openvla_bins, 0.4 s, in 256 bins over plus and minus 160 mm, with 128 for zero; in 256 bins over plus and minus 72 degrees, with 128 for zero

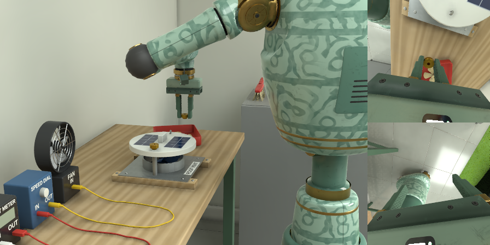R 608 59 1843, 1 96 27, 97 -8 24, 110. L 3 -27 1625, 1 96 27, -97 -5 23, 25. Base. Camera 545, -1 -96 -27

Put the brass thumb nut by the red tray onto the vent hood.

128 128 128 128 128 128 255 114 128 96 127 43 105 0 128 128 128
